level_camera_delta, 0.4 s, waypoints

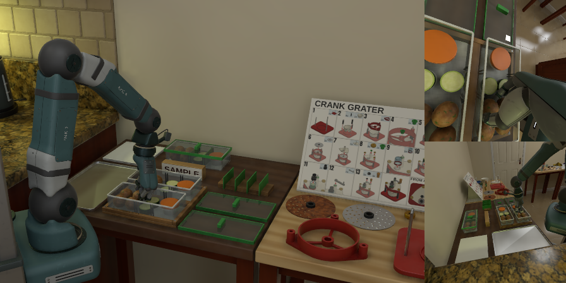R -220 753 1443, -40 83 38, 33 52 -79, 18, tips 16 23 124, 15 68 125, 6 45 64. Base. Camera 797, 0 38 93, 100 1 0

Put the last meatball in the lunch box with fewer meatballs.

R500500500500500500506t500496500i500504500m500500500
